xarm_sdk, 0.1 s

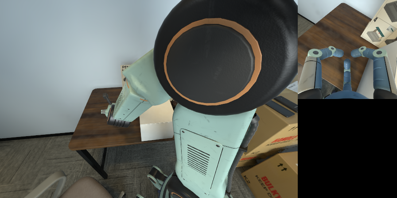R 425 -118 915, 68 -39 -63, -63 -74 -23, 21, tips 0 -19 133, 16 9 132, -16 9 133. Base. Head -58 42. Camera 32 139 1384, 40 -63 -67, -85 -53 0
arm.set_servo_cartesian([425.0, -118.4, 915.4, -160.2, -48.1, -55.5])
arm.set_gripper_position(127)
arm.move_thumb(0.0, -18.9, 132.8)
arm.move_index(16.1, 9.3, 132.3)
arm.move_middle(-16.1, 8.8, 132.9)
base.move(0.0, 0.0, 0.0)
head.move(-57.9, 42.0)

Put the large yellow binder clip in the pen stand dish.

arm.set_servo_cartesian([418.9, -68.1, 875.9, -162.4, -41.9, -50.1])
arm.set_gripper_position(124)
arm.move_thumb(0.0, -19.5, 132.9)
arm.move_index(15.3, 9.3, 132.8)
arm.move_middle(-15.6, 8.9, 132.2)
base.move(0.1, 0.0, 0.0)
